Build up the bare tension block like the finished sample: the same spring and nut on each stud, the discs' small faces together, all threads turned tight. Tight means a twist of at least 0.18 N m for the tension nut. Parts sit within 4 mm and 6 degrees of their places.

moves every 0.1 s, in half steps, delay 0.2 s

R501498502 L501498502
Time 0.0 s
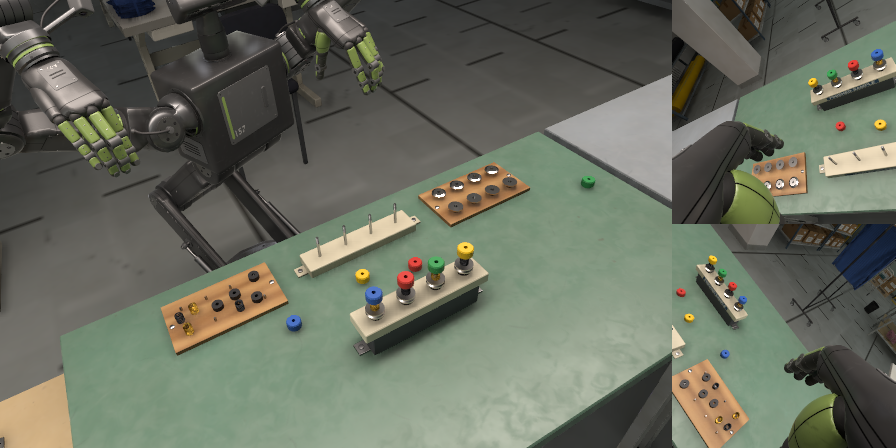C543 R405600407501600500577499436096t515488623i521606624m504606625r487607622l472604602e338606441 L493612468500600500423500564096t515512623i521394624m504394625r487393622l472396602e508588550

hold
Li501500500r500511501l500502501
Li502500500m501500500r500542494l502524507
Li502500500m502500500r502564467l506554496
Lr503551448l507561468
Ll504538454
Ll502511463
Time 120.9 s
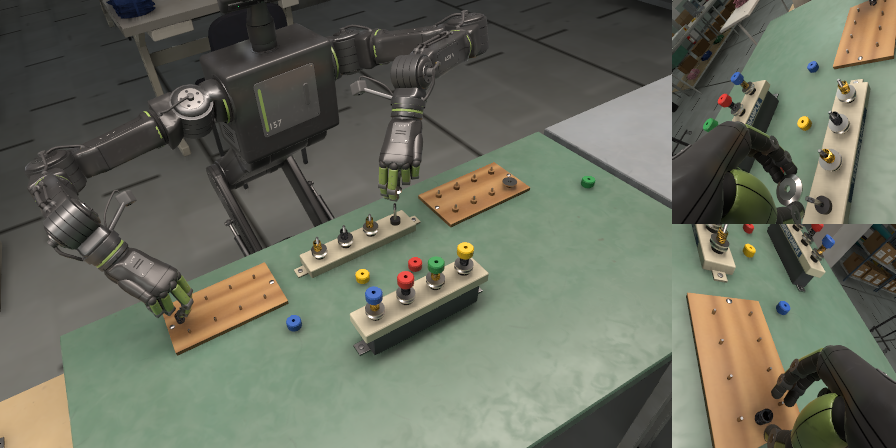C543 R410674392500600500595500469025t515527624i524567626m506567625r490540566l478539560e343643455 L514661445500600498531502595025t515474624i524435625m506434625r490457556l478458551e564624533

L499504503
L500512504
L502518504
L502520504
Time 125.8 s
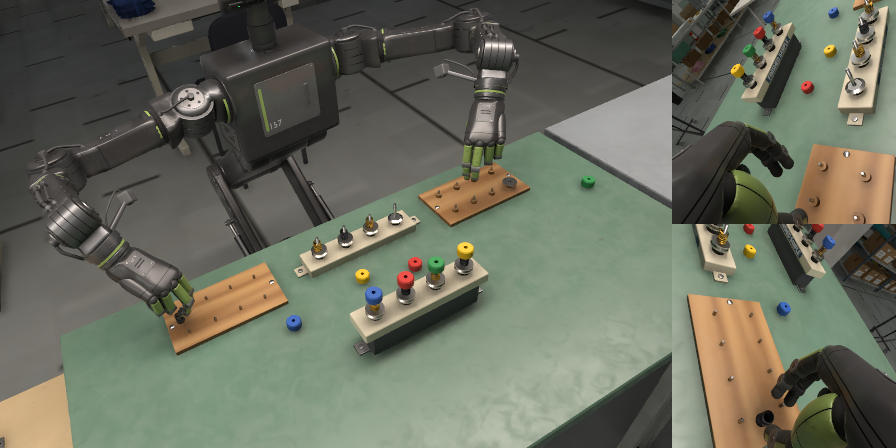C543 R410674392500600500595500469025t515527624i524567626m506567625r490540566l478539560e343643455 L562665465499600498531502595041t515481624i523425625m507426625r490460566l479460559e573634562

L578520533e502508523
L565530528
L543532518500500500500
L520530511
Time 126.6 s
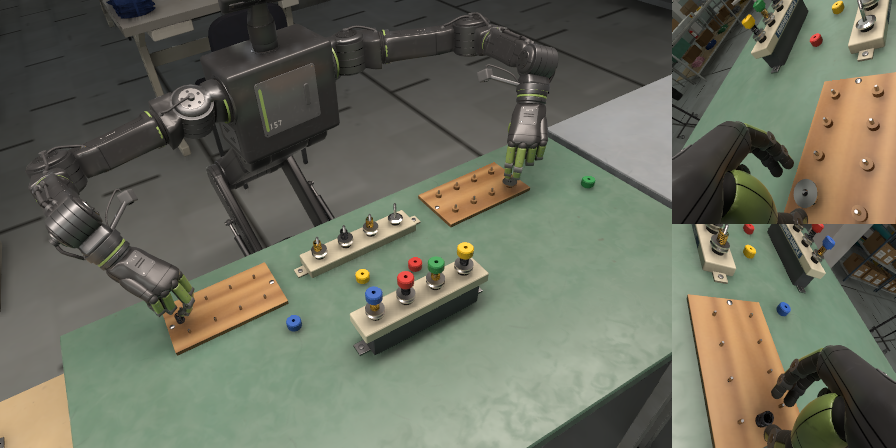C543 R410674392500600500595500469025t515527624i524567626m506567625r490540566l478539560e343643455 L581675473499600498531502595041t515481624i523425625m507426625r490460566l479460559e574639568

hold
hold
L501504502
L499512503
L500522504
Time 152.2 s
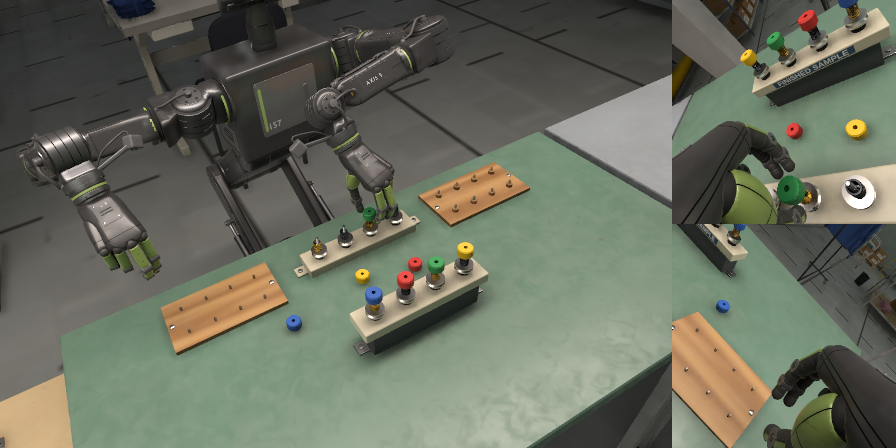C543 R403652398500600500567500426025t515527625i523566625m506567625r490541566l479538559e338638462 L501669439500600500412500547034t515478625i524429625m506428625r490459566l478461559e532614503

R502496504 L500500504503396501500e413508462
L500500504502404499500t500495500i500503500m500505500e409484477
L502496504499424498500t500494500i500504500
L501496502499448498500m500505500
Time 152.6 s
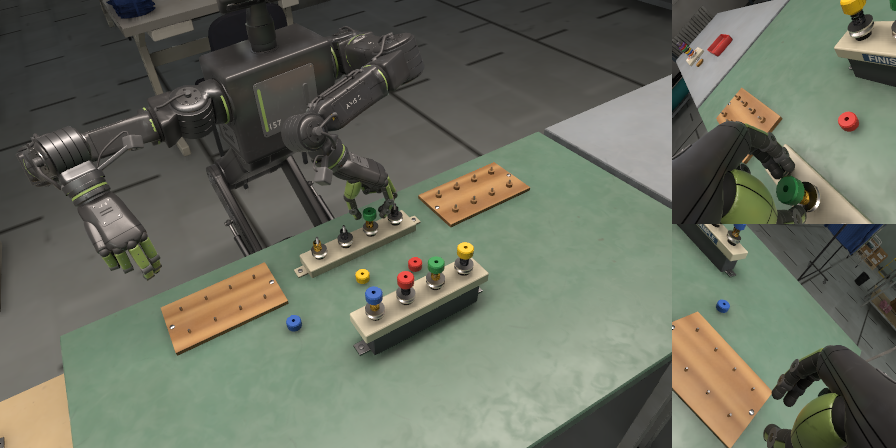C543 R403652398500600500567500426025t515527625i523566625m506567625r490541566l479538559e338638462 L501670439500600501405500469034t515478625i524429625m506428625r490459566l478461559e515615495

L502498504500472500500t500495500i500504501m500505500
Lt501500500i500504501m500505500
L503498503i500505500m500505500
Li500507500m500501500
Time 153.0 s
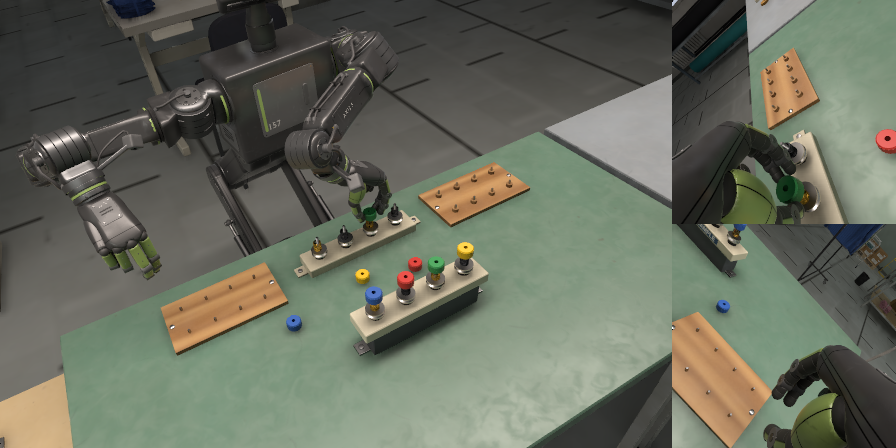C543 R403652398500600500567500426025t515527625i523566625m506567625r490541566l479538559e338638462 L501670439500600500421500439024t514473625i524434626m506435626r490459566l478461559e508615494

L501498502500504500500i500507499
L498500501500520500500t501495499i500502499m500502499
L498500501500542500500t501487497i499504498m500506498r500500499l501500499e526492508
L498500501501572502500t502481495i498508497m500509496r500500497l501500497e558502514
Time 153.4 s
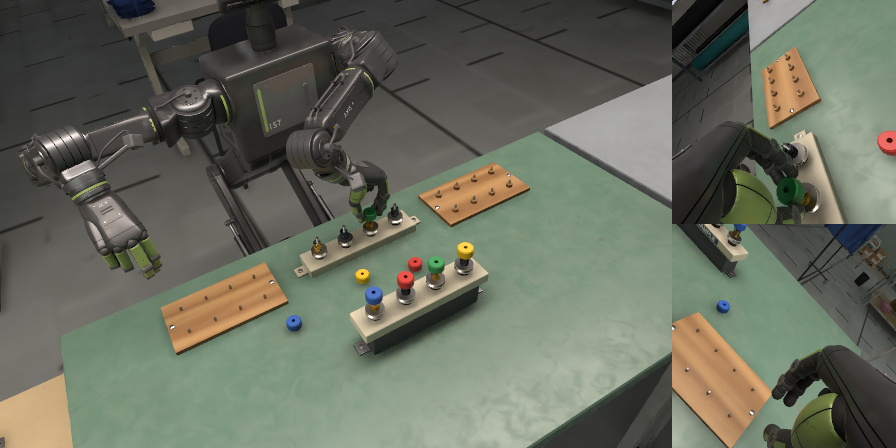C543 R403652398500600500567500426025t515527625i523566625m506567625r490541566l479538559e338638462 L501670439500600500419500441022t515475625i524439626m506437626r490459566l478461559e508614494

L498498501499596503500t501485496m500508497e581508519
L499498503498610501500t501485496i498509497m499509497r500500497e588502531
L499496503498612501500t501483495i498510496m499510496r500500497l501500498
L499496503498610501500t501481494i498511496l501499498
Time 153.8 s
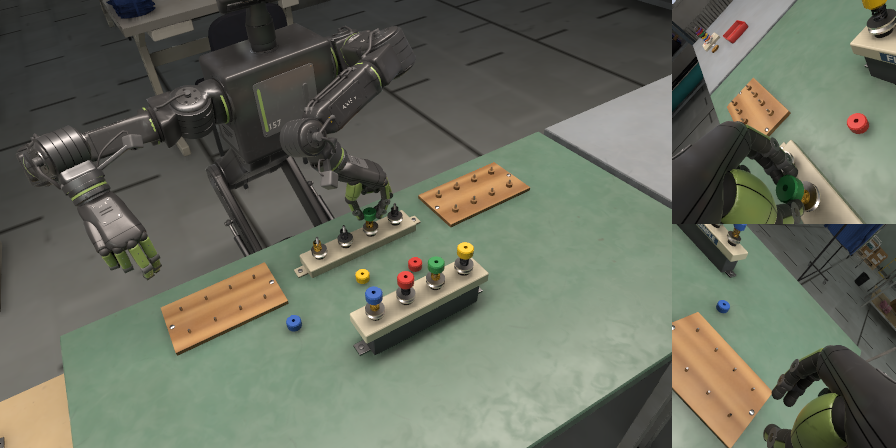C543 R403652398500600500567500426025t515527625i523566625m506567625r490541566l479538559e338638462 L501670439500600501400500495020t515472624i524437626m507438625r490460563l479461557e524614499

L497498503500610500500t501480494m500510496r500500497l500499498
L498498505500612500500t500486496i499509498m500508497l500500498
L500498504501612502500t500486496r500499497l500500498
L501498506501610502500t500484495i499510497m500509496l500499498
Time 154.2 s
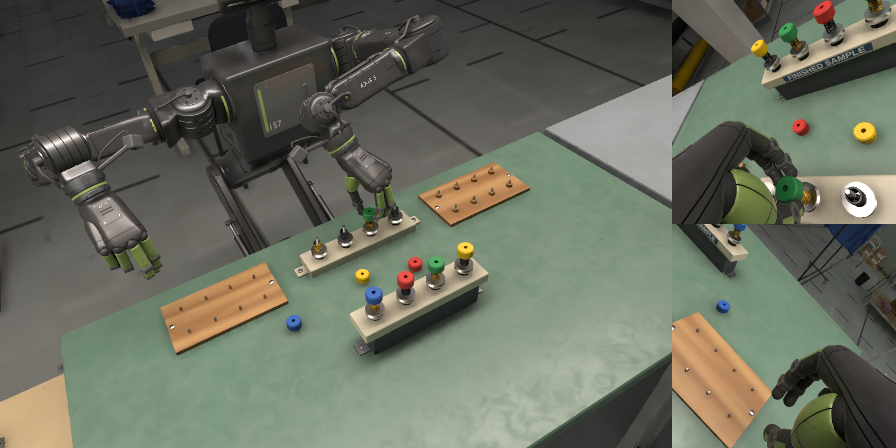C543 R403652398500600500567500426025t515527625i523566625m506567625r490541566l479538559e338638462 L501670439501600500429500571019t515472624i523438625m506438625r490460560l479460554e543615510

L501498506500606500500t500480494i498512496m500511495r500499498l500499498
L501498506500600500500t500481494r500499498
L502498505503594501500l500499499
L502498505503590501500r500499499
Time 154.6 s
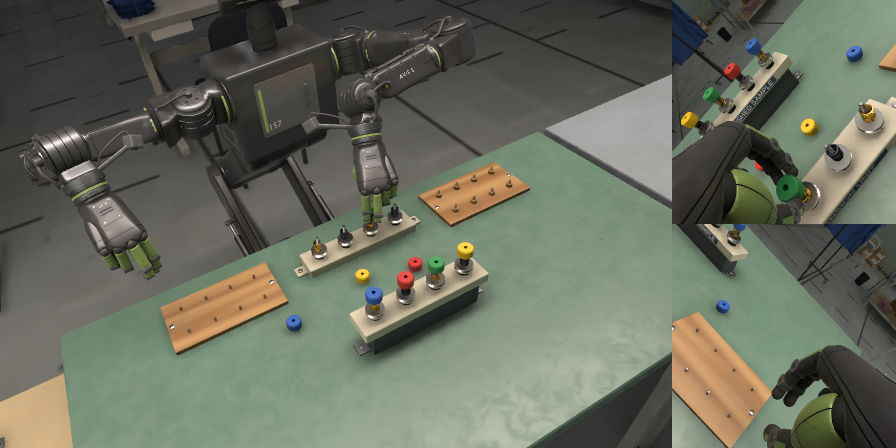C543 R403652398500600500567500426025t515527625i523566625m506567625r490541566l479538559e338638462 L501670439501600500502500600019t515471624i524437626m507437626r490459557l478459552e556624521

L502500505503588501500e503542492
L503500503503590501500e488532477
L503498503503594501500
L503498503503598501500
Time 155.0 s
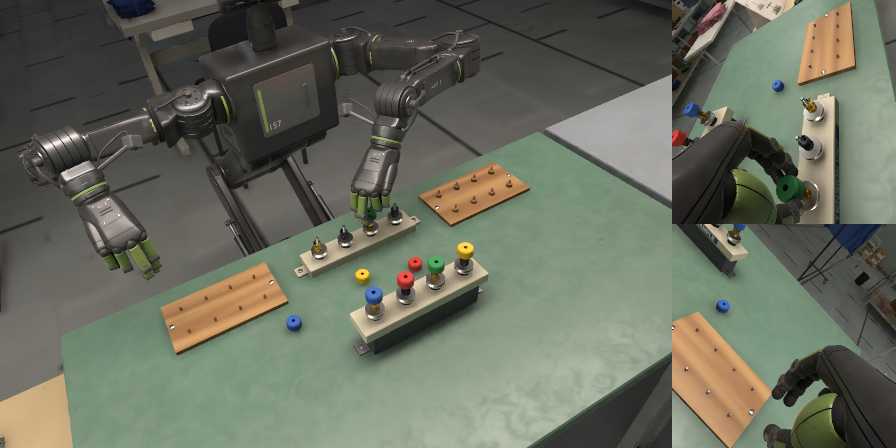C543 R403652398500600500567500426025t515527625i523566625m506567625r490541566l479538559e338638462 L501670438501600499570500571019t515471624i524438626m507438626r490458556l478458551e557632519

L505500502503600501500
L505498502503598501500t500482495m499511496r499499500
L505498502504582500500t500492498i499506498m499505498
L503498503504560498500t500501500i500501500m501500500r500501500e436486454
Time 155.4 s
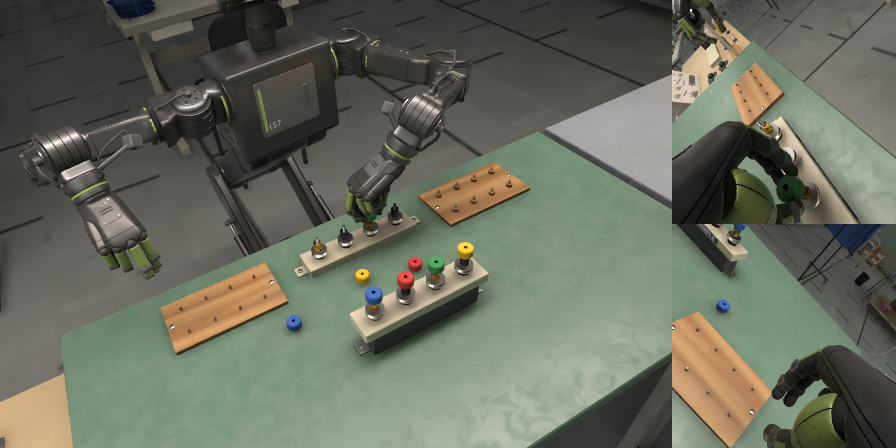C543 R403652398500600500567500426025t515527625i523566625m506567625r490541566l479538559e338638462 L501670438500600499600500507019t516471624i524437626m507437626r490458556l478458551e546638507

L503498503502522499500t499503500i500498500m501498500r501501500
L503498503502482499500t499505500i500497500m500496500
L504500505502440499500t499507500i500492499m499492499r500501502l500501502
L502500505502408499500t500504500i499493499m499492499r500501503e572498560
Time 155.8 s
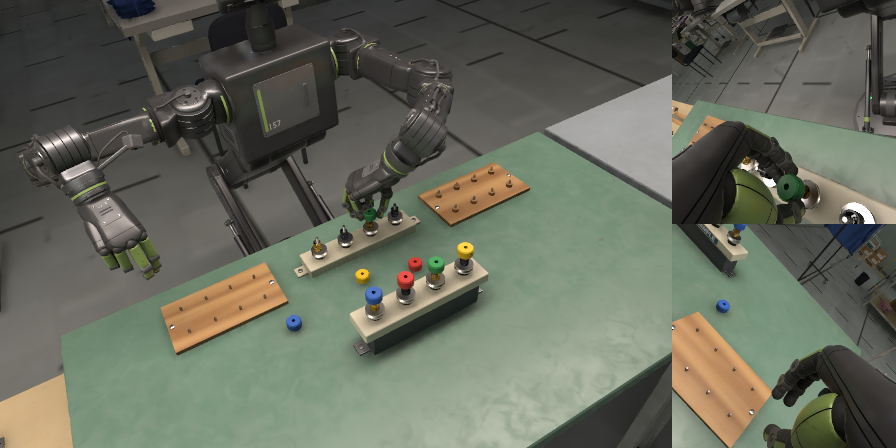C543 R403652398500600500567500426025t515527625i523566625m506567625r490541566l479538559e338638462 L501670438500600499599500485024t516473624i525434626m507435626r490458556l478458551e541637503

L499498507501396502500i499494499m500495499r499501507l501502506
L496496506499398503500i499499500m500499500l500501503e557464565
L495498504499402503500i500501500m500501500
L495498504499408503500i500502500r500500502l500500502e519438538
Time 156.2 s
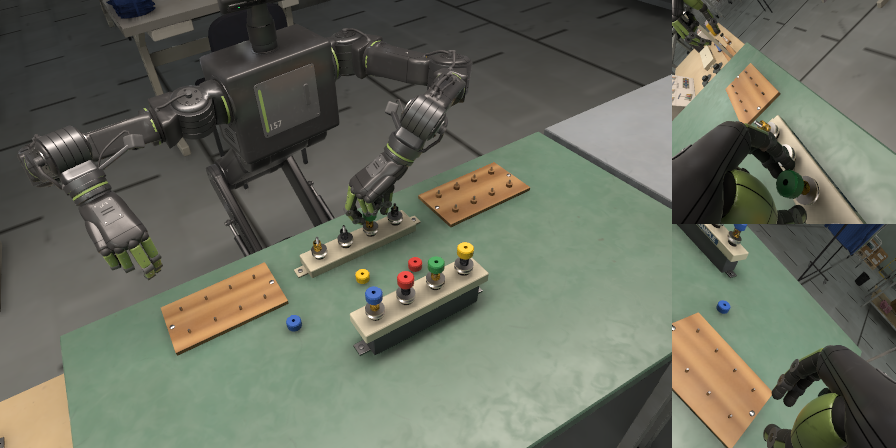C543 R403652398500600500567500426025t515527625i523566625m506567625r490541566l479538559e338638462 L502670439501600500583499556036t515478624i524426625m506427625r490460562l478460556e555634517

L495500504501412502500m500501500r500500502
L499496503501414502500i500501500r500500502
L499498503498414501500r500500502l501500502e479458492
L499498503498410501500e474484476
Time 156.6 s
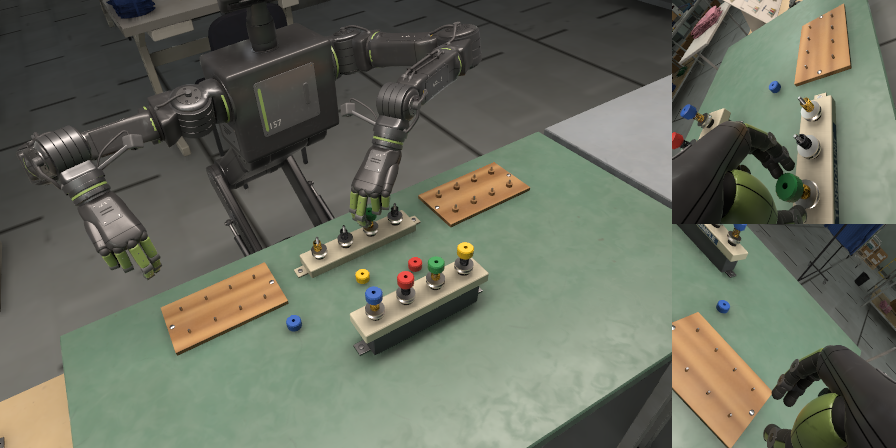C543 R403652398500600500567500426025t515527625i523566625m506567625r490541566l479538559e338638462 L501670439501600500539499592035t515478624i524428625m506428625r490460565l478460557e557621522

L499496503498402501500
L500496500500392500500l500501501
L500496500500388500500
L498498501500386500500e414476437
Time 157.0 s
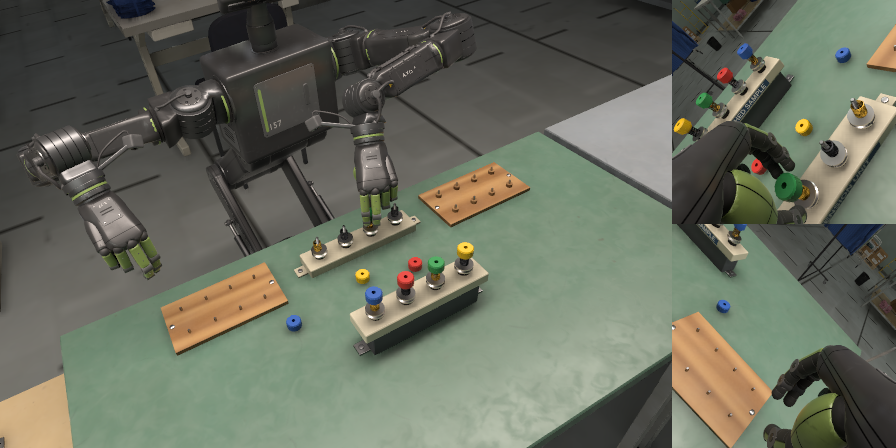C543 R403652398500600500567500426025t515527625i523566625m506567625r490541566l479538559e338638462 L501670439500600500471500596035t515478624i524429625m506428625r490460566l479460559e548616515

L501498502500386500500
L501498502500388500500
L499500503502388499500
L499500503502390499500e411522452
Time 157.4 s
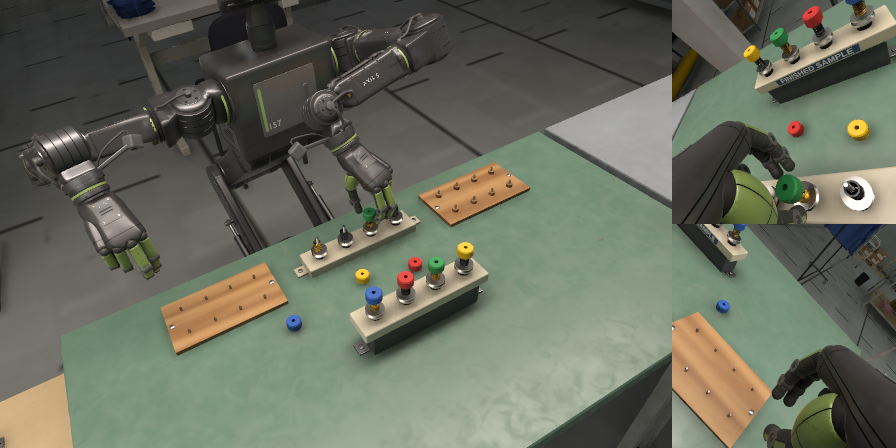C543 R403652398500600500567500426025t515527625i523566625m506567625r490541566l479538559e338638462 L501670439500600499410500543035t515478624i524429625m506428625r490460566l478461560e531614503

L499500503502396499500e412510464
L502500504500408500500t500495500i500505500m500505500e415492476
L501498502500430500500
L501496502500452500500i500505500m500505500
